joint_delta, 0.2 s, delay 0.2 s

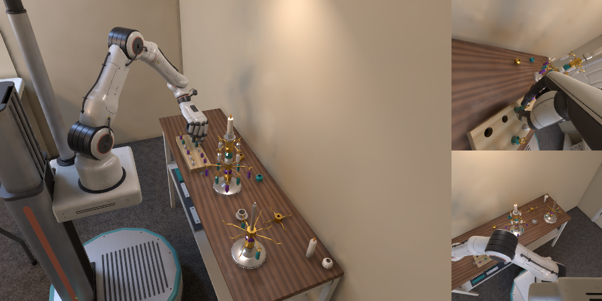R joints -45 37 99 -61 85 96, 493 247 66, -19 -15 -97, 50 -87 4, 0, tips 28 53 176, 29 84 178, 8 57 91, -14 54 84, -30 54 77. Torso joints 506. Base. Camera 170 -952 945, 30 74 -60, 93 -36 3

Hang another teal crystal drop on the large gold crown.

R502447526496520477500t500504499i501497499m499500500r500500499l501500501 B500500500
